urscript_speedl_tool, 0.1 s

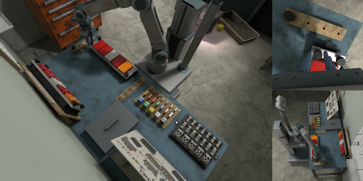R -275 795 793, 0 100 0, 36 0 93, 31. Base. Camera 873, 4 88 47, 100 -5 0

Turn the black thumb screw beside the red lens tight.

speedl(in_tool([0.005, 0.001, 0.005, 0.00, 0.00, 0.00]), a=5)
rq_move(183)
set_base([0.000, 0.000, 0.00])
